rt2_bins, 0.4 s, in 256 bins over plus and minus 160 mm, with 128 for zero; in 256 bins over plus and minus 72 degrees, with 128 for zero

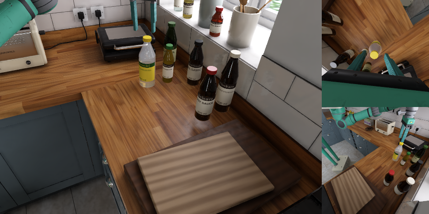R 710 -317 1207, 0 -4 -100, 3 100 -4, 70. Camera -190 -675 1589, 73 22 -65, 31 -95 3

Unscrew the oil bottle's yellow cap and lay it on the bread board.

0 141 124 124 131 129 109 115
